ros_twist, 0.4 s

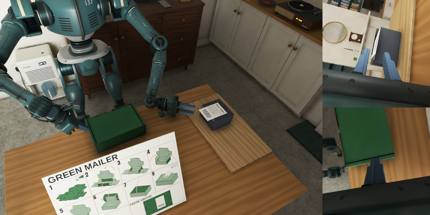R 579 -131 957, 0 51 -86, 100 3 1, 0. L 642 355 904, 64 77 1, 1 0 -100, 30. Base. Camera 1191 -116 1688, -59 32 -74, 45 89 4

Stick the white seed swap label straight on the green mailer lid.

right_twist: {linear: {x: 0.000, y: 0.000, z: 0.000}, angular: {x: 0.00, y: 0.00, z: 0.00}}
right_gripper: {position: 0.000}
left_twist: {linear: {x: 0.037, y: 0.045, z: 0.003}, angular: {x: 0.00, y: 0.00, z: 0.02}}
left_gripper: {position: 0.030}
cmd_vel: {linear: {x: 0.000, y: 0.000}, angular: {z: 0.000}}
